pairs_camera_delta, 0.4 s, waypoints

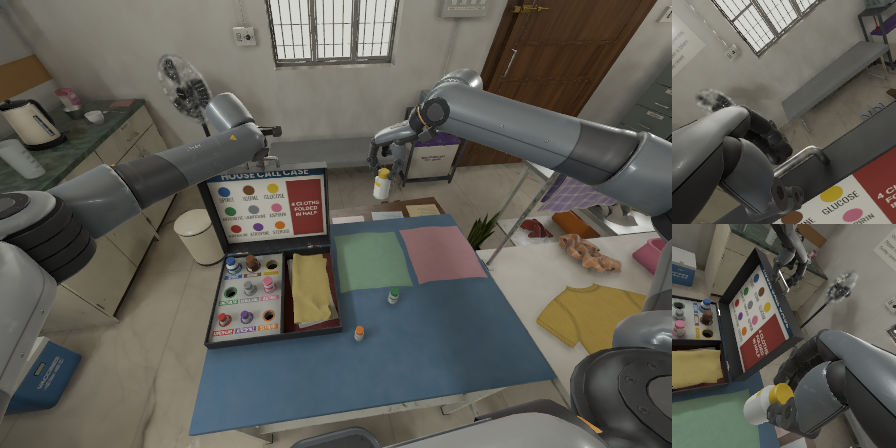R 118 -128 611, 0 70 72, -80 -43 42, 19, tips 17 28 123, 25 64 124, 6 63 124, -14 43 57. L -216 -186 723, -1 59 80, 14 80 -59, 37, tips 17 -20 123, 26 -73 125, 6 -74 124, -13 -40 66. Base. Head -11 46. Camera 755, 0 -70 -72

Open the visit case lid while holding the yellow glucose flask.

R: position x=+0 y=+0 z=-1 grip=-15 thumb thumb_x=+2 thumb_y=+15 thumb_z=-4 index index_x=+0 index_y=-8 index_z=-2 middle middle_x=+0 middle_y=-7 middle_z=-3 ring ring_x=+0 ring_y=+0 ring_z=+0 | L: position x=+11 y=-18 z=-54 rotation rx=-1.3 ry=+1.9 rz=+1.9 thumb thumb_x=+0 thumb_y=+0 thumb_z=+0 index index_x=-1 index_y=+1 index_z=+0 middle middle_x=+0 middle_y=+0 middle_z=+0 ring ring_x=+0 ring_y=-1 ring_z=-1 | base forward=+0 left=+0 turn_left=+0.0
